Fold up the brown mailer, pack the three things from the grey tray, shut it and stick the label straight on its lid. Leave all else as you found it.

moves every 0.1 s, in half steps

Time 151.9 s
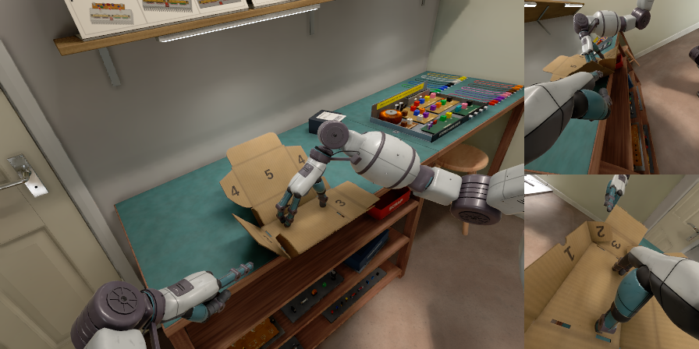C534 R515652420498600500414498450119t522488651i530630654m506630654e635644409 L455650340510598514441518421000t535400609i538319616m508450580e485610218

Li500499499
Li500499499
Li500500499
Li500500499
hold
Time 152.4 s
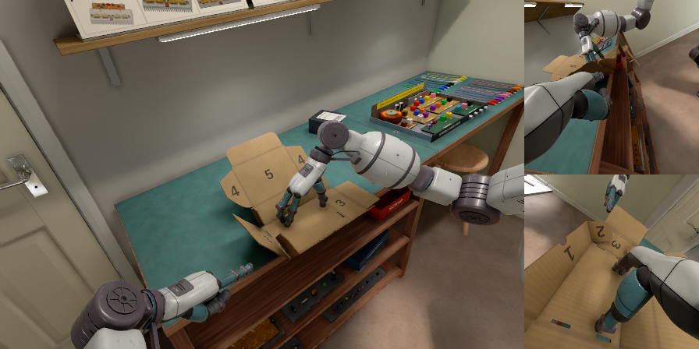C534 R515652420498600500414498450119t522488651i530630654m506630654e635644409 L455650340510598514441518421000t535400609i537322619m508450580e485610218

Li500499499
hold
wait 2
Li500499499
Lt499503504i500503504m500501503
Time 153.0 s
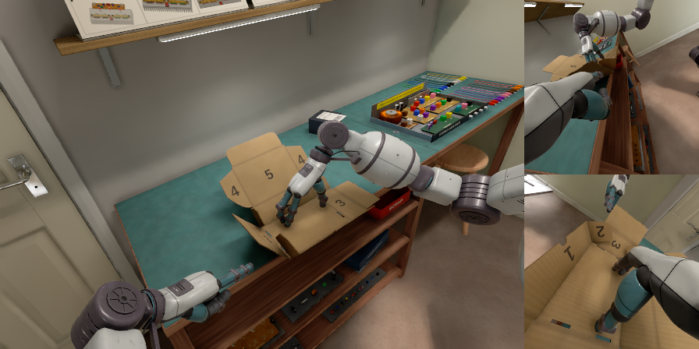C534 R515652420498600500414498450119t522488651i530630654m506630654e635644409 L455650340510598514441518421000t535400609i538321617m508450580e485610218

L506492499498496500500t491548537i494556535m499490548
Rt502504501 L522474498494492501500t485581543i492577537m498448574
L540454496493488504500t487575533i494564525m497443563
Rm501498502 L556436493491484504500t493549512i498525505m495452528e507468464
